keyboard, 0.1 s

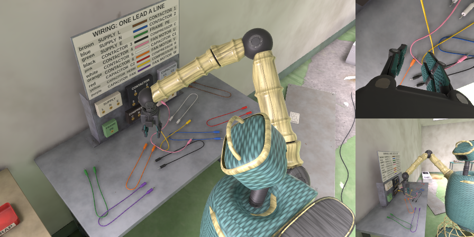R -122 1108 991, 1 100 8, 99 0 -11, 48. Base. Camera 1193, 0 72 70, 100 0 0

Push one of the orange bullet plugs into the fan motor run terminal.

> a11 f1 s13 e4
